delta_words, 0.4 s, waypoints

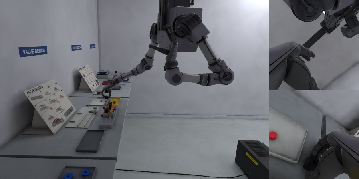R -270 520 1809, 0 100 0, -97 0 23, 40, tips 15 20 124, 23 74 126, 5 75 126, -11 41 65, -27 37 59. L 119 -28 985, -78 -62 -4, -62 78 -4, 96, tips 15 12 123, 26 -105 124, 5 -106 125, -16 -106 122, -40 -102 103. Base. Camera 545, 0 24 97, 100 -1 0

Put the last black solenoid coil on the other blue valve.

R right 0 close 16t500508500i499490500m500490500r500500500l500500500 Lt500500500i500500500m500500500 B500500500
